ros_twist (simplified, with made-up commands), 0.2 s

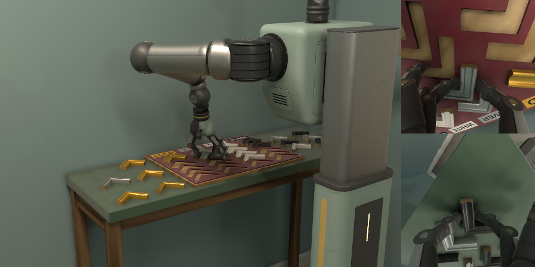R 424 -486 23, 5 9 -99, -70 71 3, 22, tips 0 -21 145, 23 103 129, 0 19 147, -23 103 129. L 514 78 34, 8 -13 -99, 72 69 -3, 22, tips 0 20 144, 23 -78 145, 0 -20 147, -23 -78 145. Base. Camera -981 1088 636, 80 -53 -28, -56 -83 -1

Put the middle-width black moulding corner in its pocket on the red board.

right_twist: {linear: {x: 0.000, y: 0.000, z: 0.000}, angular: {x: 0.00, y: 0.00, z: 0.00}}
right_gripper: {position: 0.004}
right_thumb: {thumb_x: 0.000, thumb_y: 0.022, thumb_z: 0.000}
right_index: {index_x: 0.000, index_y: 0.000, index_z: 0.000}
right_middle: {middle_x: 0.000, middle_y: -0.023, middle_z: 0.000}
right_ring: {ring_x: 0.000, ring_y: 0.000, ring_z: 0.000}
left_twist: {linear: {x: 0.000, y: 0.000, z: 0.000}, angular: {x: 0.00, y: 0.00, z: 0.00}}
left_gripper: {position: 0.024}
left_thumb: {thumb_x: 0.000, thumb_y: 0.005, thumb_z: 0.000}
left_index: {index_x: 0.000, index_y: 0.000, index_z: 0.000}
left_middle: {middle_x: 0.000, middle_y: -0.008, middle_z: -0.003}
left_ring: {ring_x: 0.000, ring_y: 0.000, ring_z: 0.000}
cmd_vel: {linear: {x: 0.000, y: 0.000}, angular: {z: 0.00}}
